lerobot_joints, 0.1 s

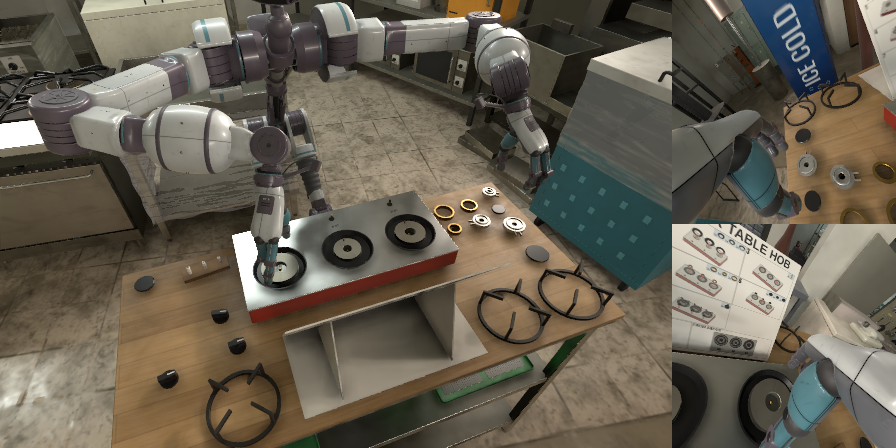R joints 130 47 -101 118 -121 92 -78, 716 -181 128, -1 -1 -100, 86 -51 -1, 85, tips 22 -14 152, 22 129 153, 8 55 93. L joints 118 83 -83 113 65 -69 49, 688 496 159, 0 0 -100, -97 -25 0, 73, tips 22 -11 153, 34 -104 154, 9 -105 154. Torso joints 402. Base. Camera 1336 -237 817, -68 22 -70, 33 94 -2
{"right_j1.pos": 129.9, "right_j2.pos": 47.4, "right_j3.pos": -101.0, "right_j4.pos": 118.3, "right_j5.pos": -121.5, "right_j6.pos": 91.6, "right_j7.pos": -78.1, "right_grip.pos": 71, "right_thumb_x.pos": 21.7, "right_thumb_y.pos": -13.5, "right_thumb_z.pos": 151.9, "right_index_x.pos": 21.6, "right_index_y.pos": 129.2, "right_index_z.pos": 152.7, "right_middle_x.pos": 8.5, "right_middle_y.pos": 54.6, "right_middle_z.pos": 93.0, "left_j1.pos": 117.9, "left_j2.pos": 82.8, "left_j3.pos": -83.1, "left_j4.pos": 113.5, "left_j5.pos": 64.5, "left_j6.pos": -69.0, "left_j7.pos": 49.1, "left_grip.pos": 62, "left_thumb_x.pos": 21.6, "left_thumb_y.pos": -11.2, "left_thumb_z.pos": 153.2, "left_index_x.pos": 33.7, "left_index_y.pos": -104.5, "left_index_z.pos": 154.4, "left_middle_x.pos": 8.9, "left_middle_y.pos": -105.2, "left_middle_z.pos": 154.5, "t1.pos": 402.1, "forward.pos": 0.0, "left.pos": 0.0, "turn_left.pos": 0.0}

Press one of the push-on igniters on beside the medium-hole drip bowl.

{"right_j1.pos": 130.3, "right_j2.pos": 48.5, "right_j3.pos": -100.8, "right_j4.pos": 119.4, "right_j5.pos": -121.2, "right_j6.pos": 91.9, "right_j7.pos": -78.4, "right_grip.pos": 59, "right_thumb_x.pos": 21.7, "right_thumb_y.pos": -3.1, "right_thumb_z.pos": 153.0, "right_index_x.pos": 21.6, "right_index_y.pos": 116.5, "right_index_z.pos": 154.4, "right_middle_x.pos": 8.3, "right_middle_y.pos": 54.6, "right_middle_z.pos": 92.9, "left_j1.pos": 117.9, "left_j2.pos": 82.8, "left_j3.pos": -83.0, "left_j4.pos": 113.5, "left_j5.pos": 64.5, "left_j6.pos": -69.0, "left_j7.pos": 49.1, "left_grip.pos": 62, "left_thumb_x.pos": 21.6, "left_thumb_y.pos": -10.8, "left_thumb_z.pos": 153.2, "left_index_x.pos": 33.7, "left_index_y.pos": -104.6, "left_index_z.pos": 154.4, "left_middle_x.pos": 9.0, "left_middle_y.pos": -105.6, "left_middle_z.pos": 154.4, "t1.pos": 402.1, "forward.pos": 0.0, "left.pos": -0.1, "turn_left.pos": 0.0}
